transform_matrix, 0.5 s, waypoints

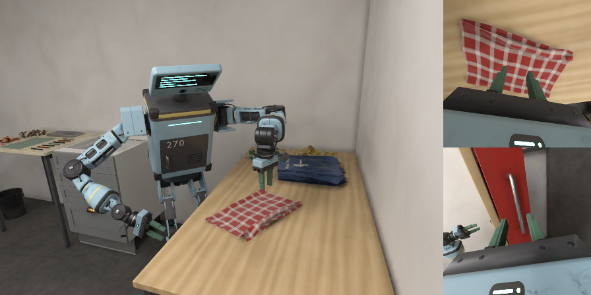R 439 -213 766, 61 71 -36, -22 -28 -93, 40. L 588 214 966, 1 0 -100, 39 -92 0, 40. Base. Camera 1502 -316 1448, -90 34 -29, 36 93 -5
right matrix: 0.765 -0.222 0.605 0.439 -0.644 -0.282 0.711 -0.213 0.013 -0.934 -0.358 0.766; gripper: 0.040
left matrix: 0.919 0.393 0.014 0.588 0.393 -0.919 0.004 0.214 0.014 0.001 -1.000 0.966; gripper: 0.040
base: 0.000 0.000 0.000

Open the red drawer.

right matrix: 0.753 -0.227 0.617 0.476 -0.658 -0.277 0.700 -0.166 0.012 -0.934 -0.358 0.740
left matrix: 0.919 0.393 0.013 0.588 0.393 -0.919 0.004 0.214 0.014 0.001 -1.000 0.966
